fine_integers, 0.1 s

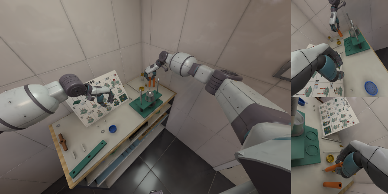R 881 -268 983, 25 -6 -97, 21 98 -1, 11, tips 22 40 153, 34 70 154, 9 73 155. L 612 118 1032, -1 1 -100, -72 69 1, 25, tips 22 -35 153, 34 -80 155, 9 -80 155. Base. Head -15 46. Camera 121 -21 1539, 67 -18 -72, -26 -97 0
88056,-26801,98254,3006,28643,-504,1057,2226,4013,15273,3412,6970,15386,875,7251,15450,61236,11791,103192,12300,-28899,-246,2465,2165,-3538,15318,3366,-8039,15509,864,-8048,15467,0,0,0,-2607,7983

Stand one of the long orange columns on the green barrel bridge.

86905,-26838,102783,3730,28558,-469,0,2282,5506,14830,3263,6383,15164,828,6411,15074,61239,11783,103206,12302,-28901,-248,2459,2163,-3553,15318,3362,-8035,15511,862,-8054,15464,9,-15,-3,-2604,7984
